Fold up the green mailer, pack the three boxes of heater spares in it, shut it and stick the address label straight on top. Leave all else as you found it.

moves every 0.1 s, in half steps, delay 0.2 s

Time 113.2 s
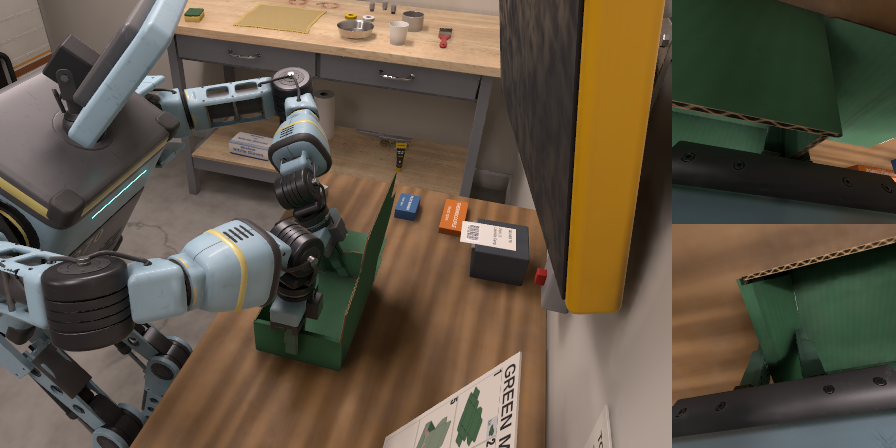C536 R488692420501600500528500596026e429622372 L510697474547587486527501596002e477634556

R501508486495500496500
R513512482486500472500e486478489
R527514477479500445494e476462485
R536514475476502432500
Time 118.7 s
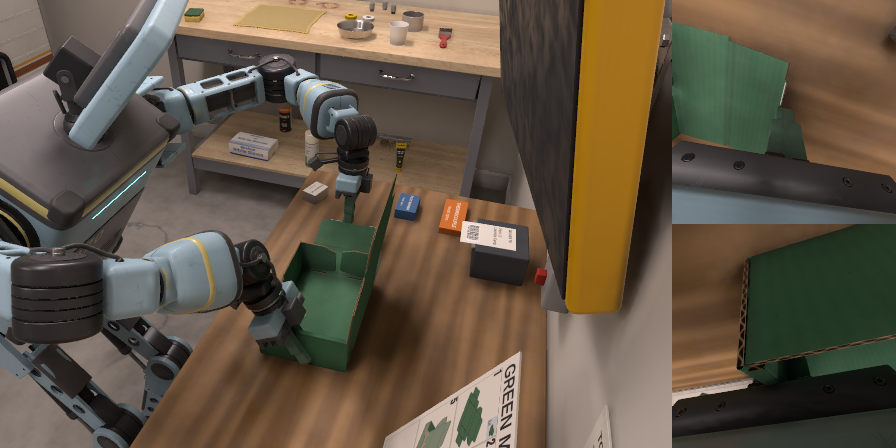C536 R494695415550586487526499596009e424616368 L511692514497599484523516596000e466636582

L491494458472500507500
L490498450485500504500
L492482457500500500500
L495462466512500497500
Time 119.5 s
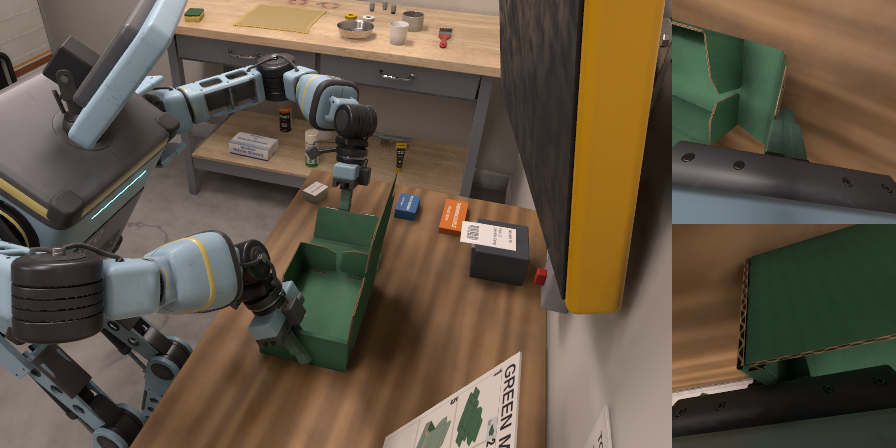C536 R494695415550586487526499596009e424616368 L508682501493594467522534591000e467634580

L488472436e516474455
L488480436e516482455
L494494458e510490470
L500502483
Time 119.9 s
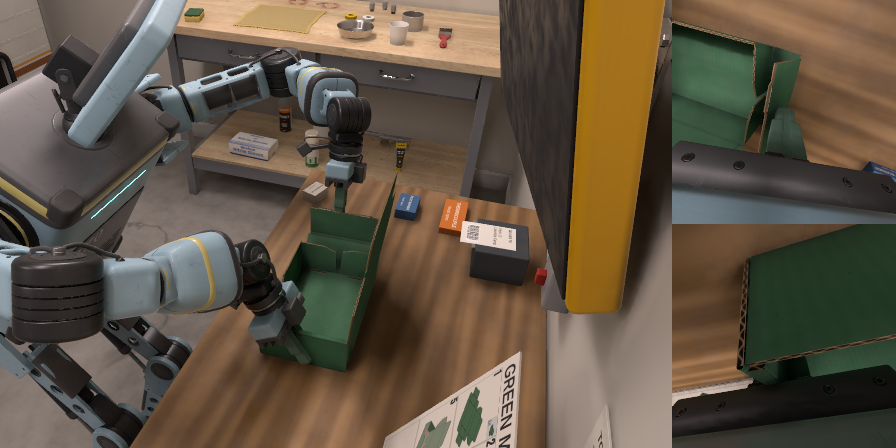C536 R494695415550586487527499596009e424616368 L505673489495597475523526594000e471627569

hold
hold
L502504497500500500515
L499504482
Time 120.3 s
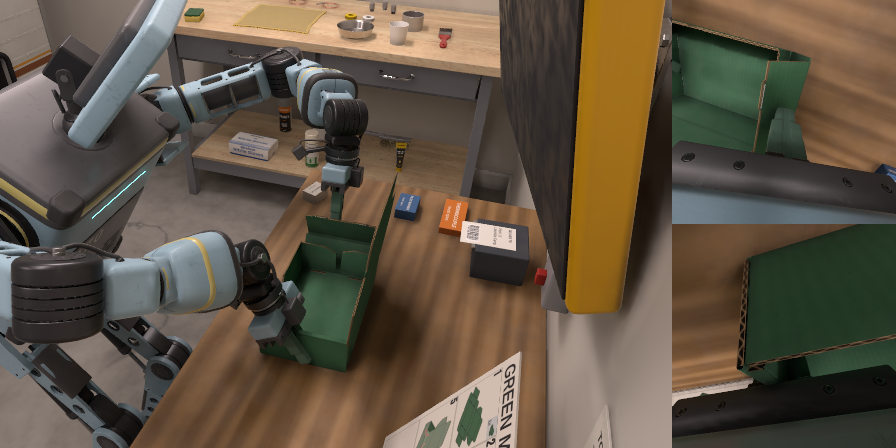C536 R494695415550586487527499596009e424616368 L503671484494597475523526594000e472625565

L495504464503500500530
L494506461515500496500
L495510466528500493526
L499514474533498492500
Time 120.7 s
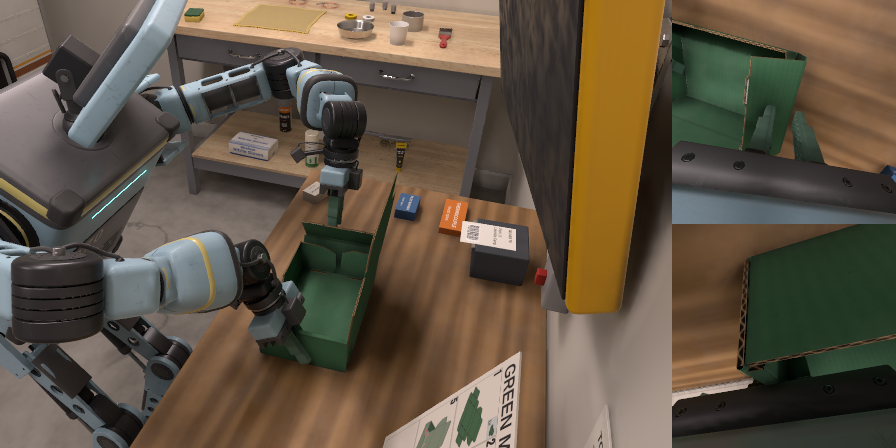C536 R494695415550586487527499596009e424616368 L503671480495597475523525594029e473625562

L500518483532500491521
L503522490521500495500
L502530497
L503540500e503510500
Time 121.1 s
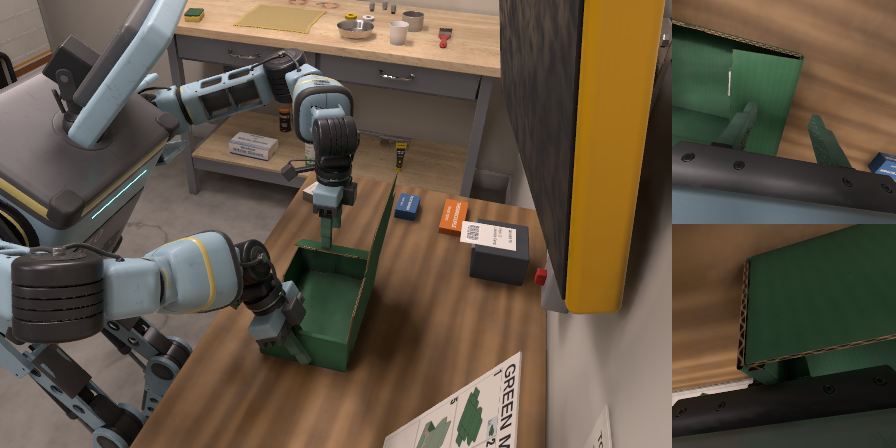C536 R494695415550586487527499596009e424616368 L501674475500600497523503597069e476621548

L504546501500500500492
L504540498
L505536494500500500488
L504532491
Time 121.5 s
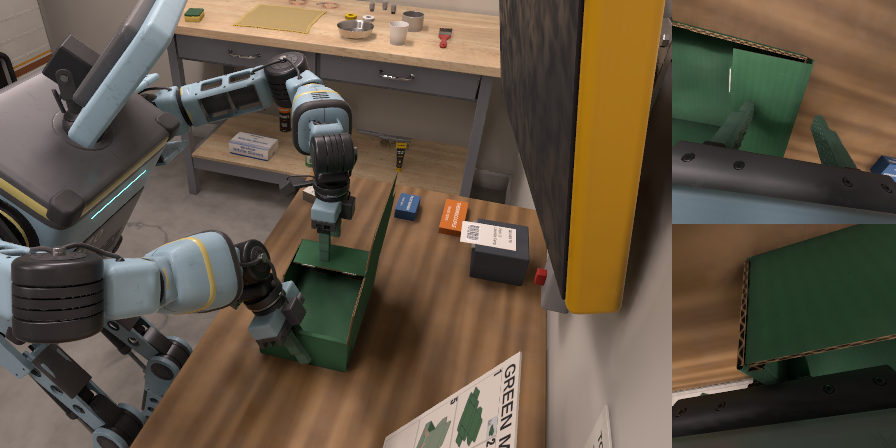C536 R494695415550586487527499596009e424616368 L501681474501600500523500597064e477622546

L505534494500500500492
L502534497
L503532500502500501491
L504530505
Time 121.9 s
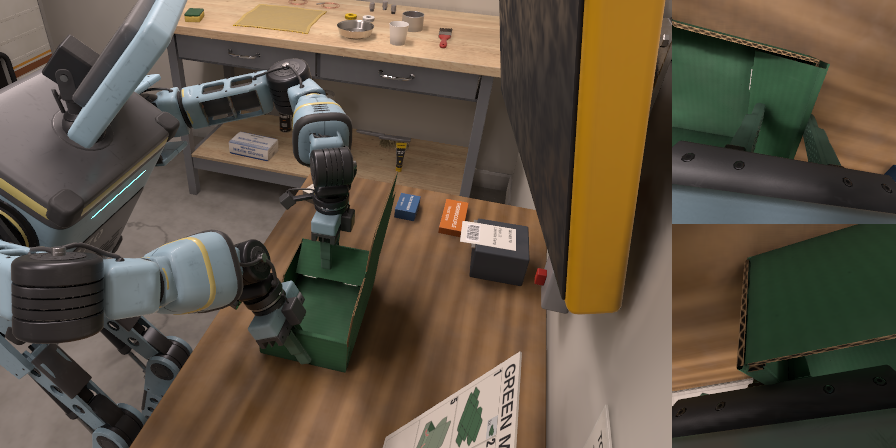C536 R494695415550586487527499596009e424616368 L501687473501600500523500597044e477626545

L505528506500500500490
L506520509
L504516505500500500490
L506512509
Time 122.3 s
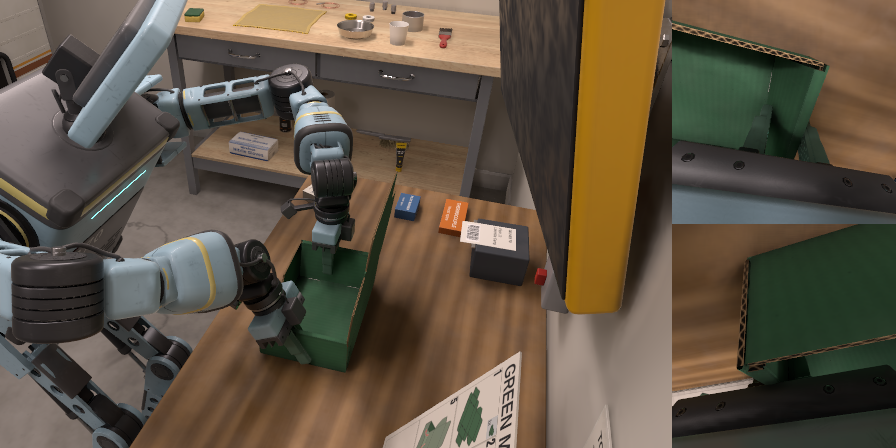C536 R494695415550586487527499596009e424616368 L502692474501600500523500597026e478629546

L507512510504500495500
L521514508498500469500e494484518
L535514503491500441492
L542516501488498429500
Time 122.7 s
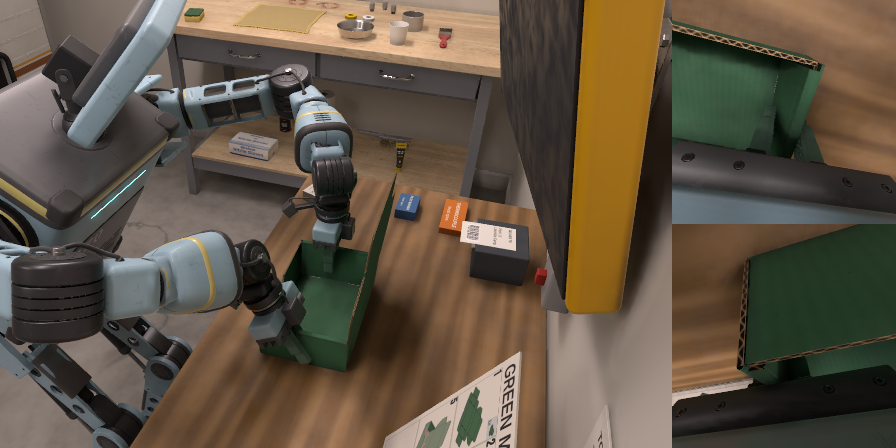C536 R494695415550586487527499596009e424616368 L502693474501600497524502597021e478629548

L541516495487498430494
L530512497492500454500
L516510499497498480500
L510510500
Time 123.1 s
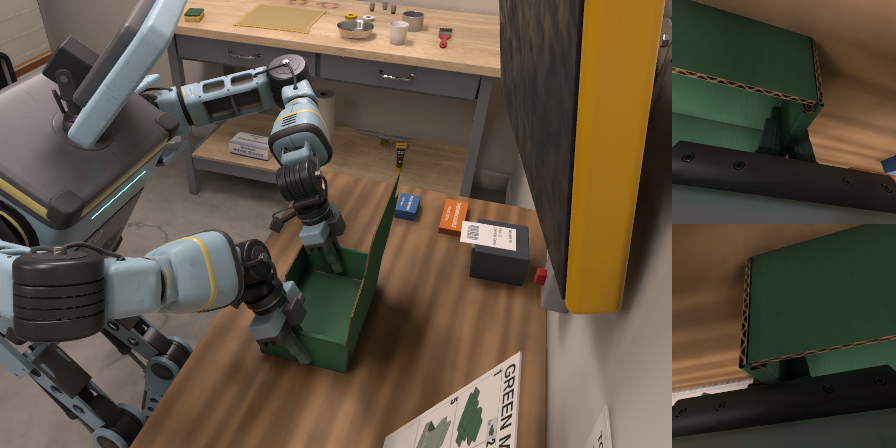C536 R494695415550586486528500596009e424616369 L508694474544589488524501597010e476626554

hold
L508516499
L508522499
L507528500
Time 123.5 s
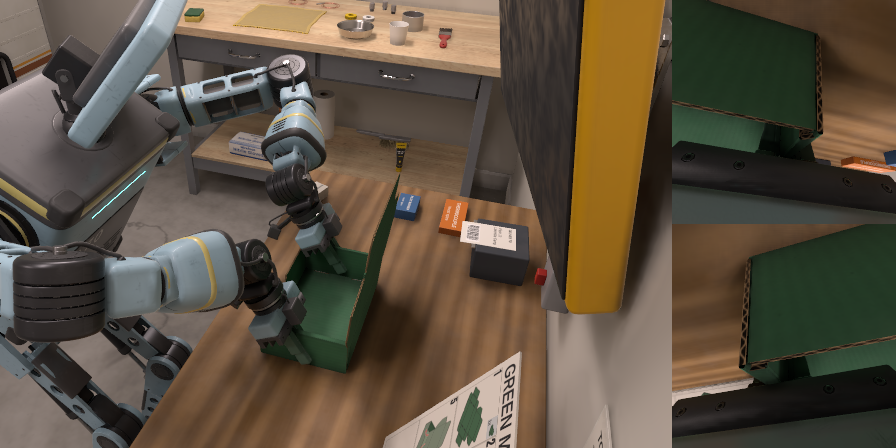C536 R494695415550586486528500596009e424616369 L509694474551585486525501597009e476627555

L507532500e504506488
L507536500
L507538500
L507538500
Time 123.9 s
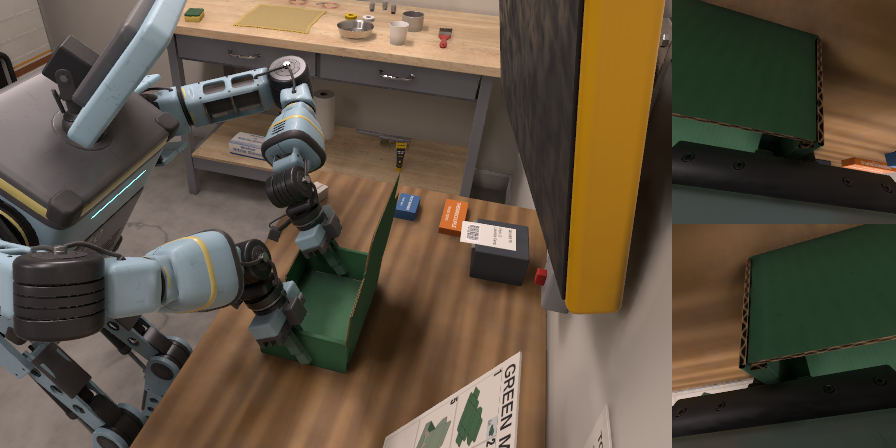C536 R494695415550586486528500596009e424616369 L509695474552584486525501597010e476627555

L507536500
L507530500
L507522500
L507520500
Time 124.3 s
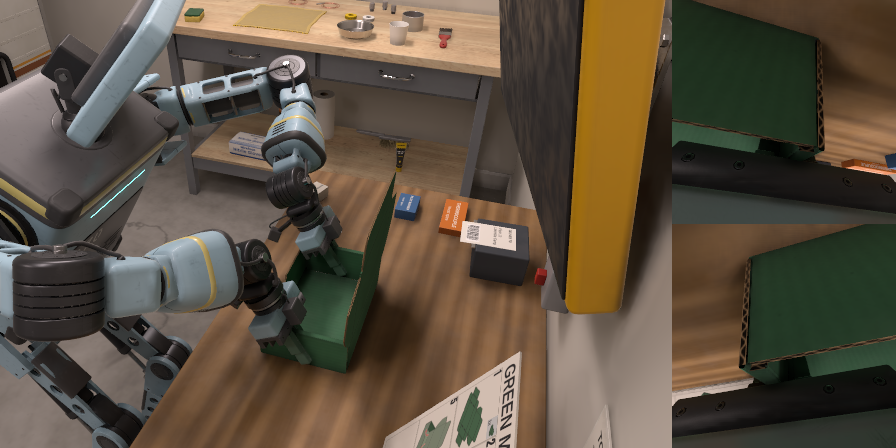C536 R494695415550586486528500596009e424616369 L509696474551585486525501597010e476627554

hold
hold
R504504498500500500500 L504504498500500500500
hold
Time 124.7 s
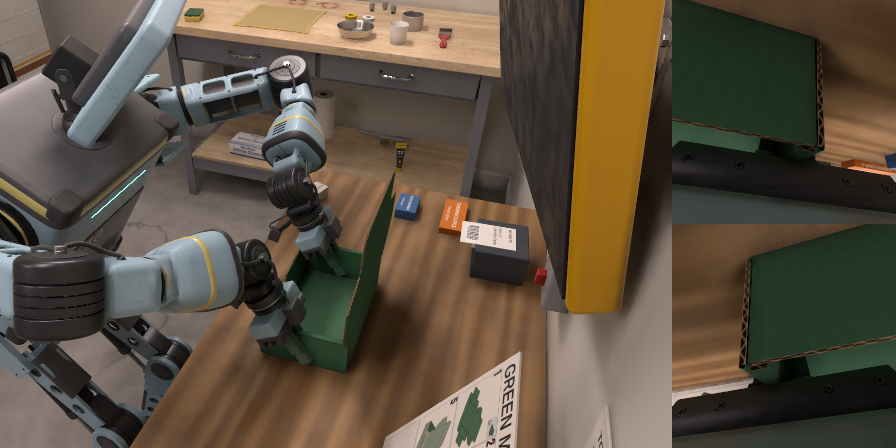C536 R494695415550586486528500596009e424616369 L509696474551585486525501597010e476627554

hold
hold
R500500500500500500500 L500500500500500500500
hold
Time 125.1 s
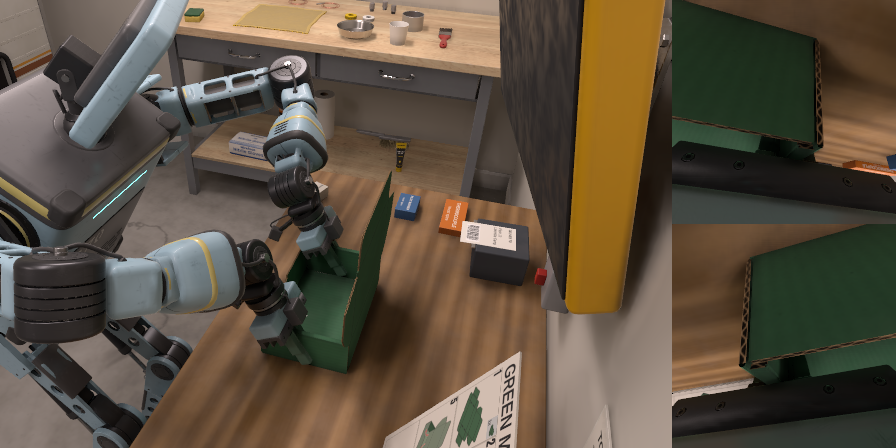C536 R494695415549586486528500596009e424616368 L509696474550586486525501597009e476627555

hold
hold
hold
R501502498500500500519 L501502498500500500519
hold
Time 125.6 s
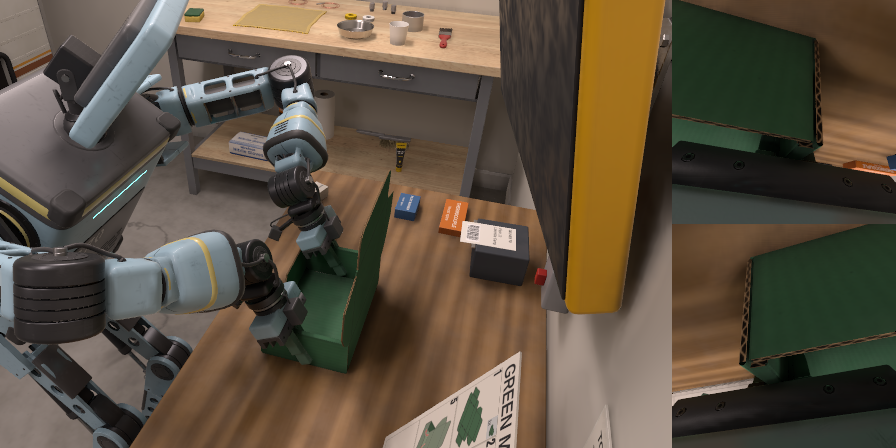C536 R494695415549586486527500596009e424616368 L509696474549586486526501597009e476627555

hold
L502502501
R502486501500500503500 L502486501503496502500
R500454500504500515500 L505456504508496513500
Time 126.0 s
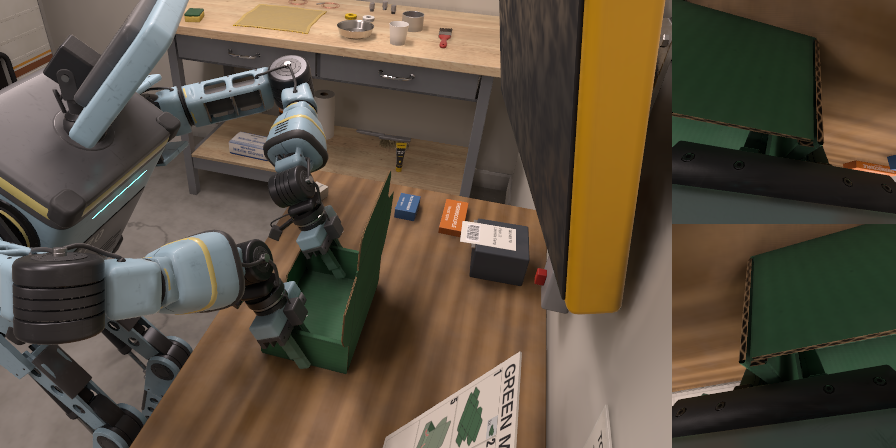C536 R494695415549586487527500596028e424616368 L509696474549586486526501597028e476627555

R500416497507500530500 L504422505510500530500
R495390496512500541500 L501396508512502541500
R484382485512498541504 L501400528511516538540
R470388460509498534500e474470491 L511430566509544524540e482486551
